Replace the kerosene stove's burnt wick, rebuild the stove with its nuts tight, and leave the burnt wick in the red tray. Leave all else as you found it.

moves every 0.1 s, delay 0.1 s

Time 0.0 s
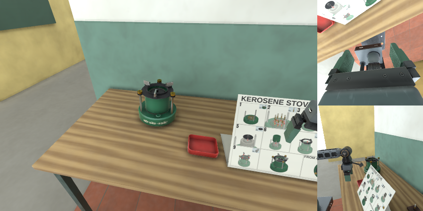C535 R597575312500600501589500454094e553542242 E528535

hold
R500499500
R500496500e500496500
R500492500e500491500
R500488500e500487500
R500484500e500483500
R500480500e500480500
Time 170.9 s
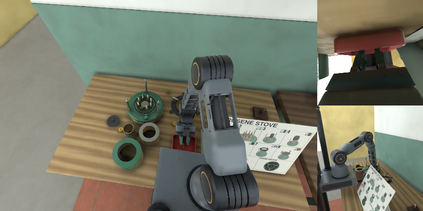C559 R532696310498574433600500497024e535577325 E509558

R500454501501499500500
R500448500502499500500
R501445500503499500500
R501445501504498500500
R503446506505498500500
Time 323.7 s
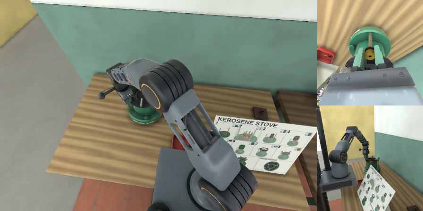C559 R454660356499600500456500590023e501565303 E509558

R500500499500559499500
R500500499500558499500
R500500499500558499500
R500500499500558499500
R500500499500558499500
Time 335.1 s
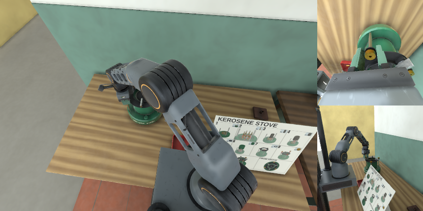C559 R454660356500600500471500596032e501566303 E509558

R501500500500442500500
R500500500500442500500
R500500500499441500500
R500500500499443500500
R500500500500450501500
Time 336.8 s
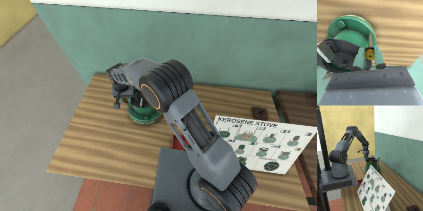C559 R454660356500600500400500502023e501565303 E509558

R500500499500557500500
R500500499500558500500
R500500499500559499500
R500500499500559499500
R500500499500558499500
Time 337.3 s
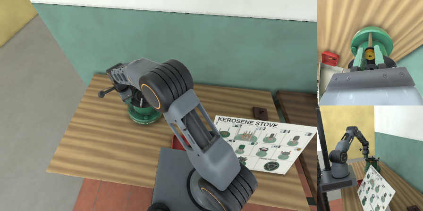C559 R454660356499600500465500594023e501565303 E509558

R500500499500558499500
R500500499500559499500
R500500499500559499500
R500500499500558499500
R500500499500558499500
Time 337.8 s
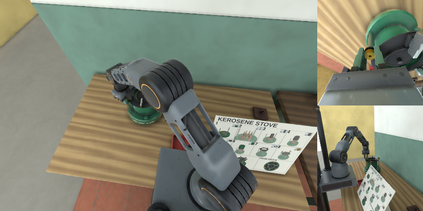C559 R454660356499600500560500580023e501565303 E509558

R500500499500558499500
R500500499500558499500
R500500499500559499500
R500500499500558499500
R500500499500551499500
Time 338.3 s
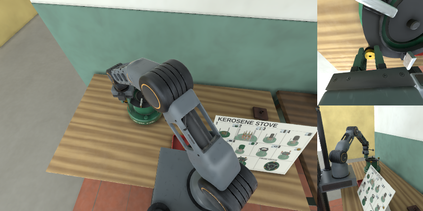C559 R454660356499600500599501484023e501565303 E509558

R500500500500542499500
R500500500500525500500
R500500500500510500500
hold
hold
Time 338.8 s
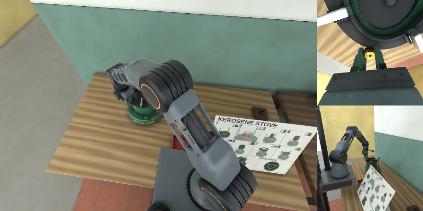C559 R454660356500600500580500440024e501566303 E509558

R500500500500502500516
hold
hold
hold
hold
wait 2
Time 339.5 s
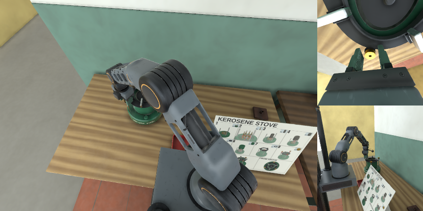C559 R454660356500600500579500438040e501566303 E509558

hold
R500486500
R503472500500499500540
R513466497501497500540
R526467495500494500540
R537473493500490500540
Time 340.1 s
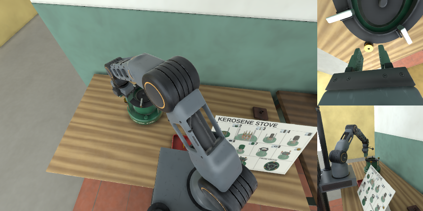C559 R456650355500600500580500440046e505560300 E509558

R545480491500487500539
R549485490499485500500
R551489490499485499500
R552492491500485499500
R552494490500485500500
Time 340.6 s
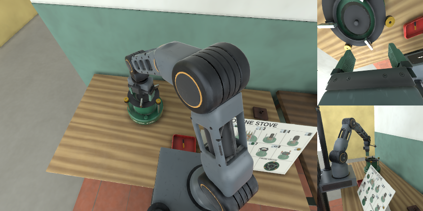C559 R480640351499600500592501461091e520546291 E509558

R552495489499485500500
R552496490499485499500
R552498490500485499500
R552499490500485500500
R552499490500485500500
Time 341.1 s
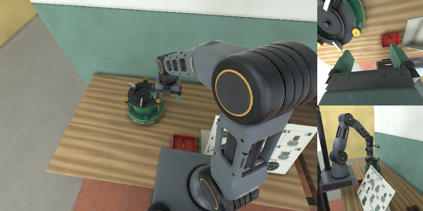C559 R512637344499600500600501491094e535538279 E509558

R550500491500486499500
R539501492500489499500
R526501495499492499500
R513500498
hold
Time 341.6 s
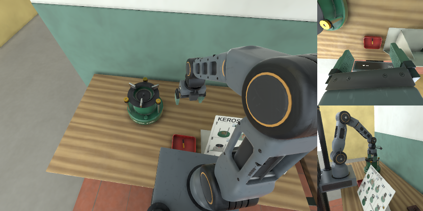C559 R531637341499600500599501511094e540536275 E509558

hold
hold
hold
hold
hold
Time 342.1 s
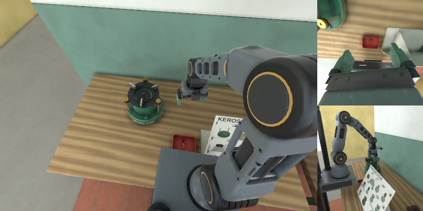C559 R532637340500600500599500512094e541536275 E509558

hold
hold
hold
hold
hold
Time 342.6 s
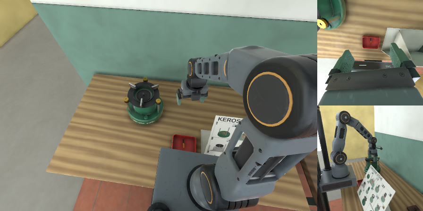C559 R532637340500600500599500512094e541536275 E509558

done
